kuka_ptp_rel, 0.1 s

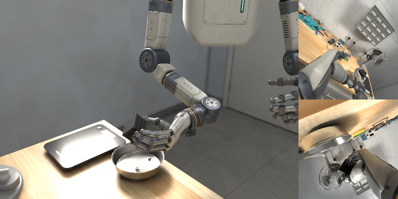R joints 5 10 -49 76 -70 -96 -10, 372 -247 134, 7 -98 21, 90 -3 -44, 47, tips 15 14 124, 20 78 125, 4 75 126, -12 73 122, -27 73 109. L joints 6 13 8 97 87 -78 12, 412 68 270, -26 -94 -22, -97 25 5, 96, tips 15 12 123, 21 -106 124, 4 -106 125, -13 -107 122, -28 -104 102. Torso joints 716. Camera 1006 -165 506, -91 -7 -40, -8 100 -1

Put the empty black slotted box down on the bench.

R: PTP_REL {A1 0.62, A2 0.12, A3 0.18, A4 2.24, A5 2.40, A6 -0.46, A7 1.33}
R: GRIP(32.6)
L: PTP_REL {A1 0.01, A2 0.00, A3 -0.01, A4 0.07, A5 -0.02, A6 0.00, A7 0.09}
